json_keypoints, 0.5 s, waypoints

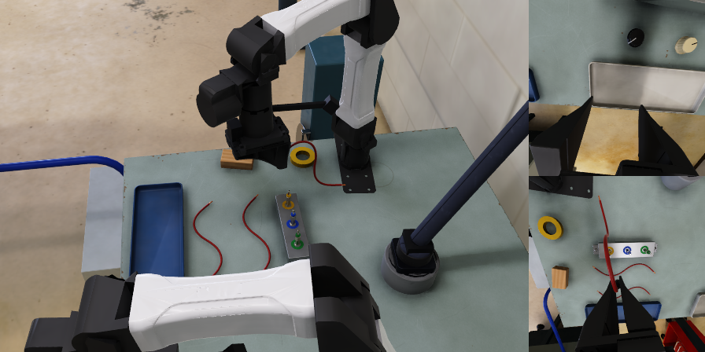R 233 -138 160, -5 7 -100, -31 95 9, 9. L 399 297 127, 0 0 -100, 0 100 0, 75. Camera 292 608 900, -2 -69 -72, -100 3 1
{"right": {"points": [239.6, -146.8, 279.2, 237.6, -151.7, 158.4, 228.6, -124.0, 161.0]}, "left": {"points": [398.4, 297.5, 247.3, 398.6, 344.5, 127.1, 398.6, 249.5, 127.5]}}

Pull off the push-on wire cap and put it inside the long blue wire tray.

{"right": {"points": [254.6, -136.2, 304.4, 269.9, -135.2, 184.7, 256.5, -113.2, 185.9]}, "left": {"points": [398.4, 297.4, 247.2, 398.5, 344.4, 127.0, 398.5, 249.4, 127.4]}}
